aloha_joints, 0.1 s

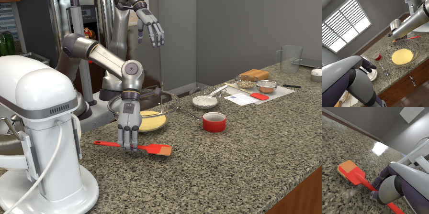R joints 5 37 81 -66 59 91, 615 -467 32, -4 -2 -100, 42 -91 0, 5, tips 17 41 137, 23 63 138, 5 62 138, -13 62 134. L joints -55 11 96 -35 61 41, 392 -2 276, 0 0 -100, -93 37 0, 106, tips 17 12 136, 28 -115 137, 5 -116 138, -18 -116 134. Camera 1148 -1169 542, -47 79 -39, 87 50 -4
[-0.959, 0.185, 1.670, -0.603, 1.060, 0.715, 1.00, 0.017, 0.012, 0.136, 0.028, -0.115, 0.137, 0.005, -0.116, 0.138, -0.018, -0.116, 0.134, 0.096, 0.645, 1.417, -1.145, 1.022, 1.597, 0.05, 0.017, 0.041, 0.137, 0.023, 0.063, 0.138, 0.005, 0.062, 0.138, -0.013, 0.062, 0.134]

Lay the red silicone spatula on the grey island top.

[-0.959, 0.185, 1.669, -0.604, 1.061, 0.715, 1.00, 0.017, 0.012, 0.136, 0.028, -0.115, 0.137, 0.006, -0.116, 0.138, -0.018, -0.116, 0.134, 0.105, 0.652, 1.443, -1.167, 1.000, 1.629, 0.00, 0.017, 0.054, 0.133, 0.022, 0.054, 0.135, 0.005, 0.059, 0.136, -0.013, 0.060, 0.133]
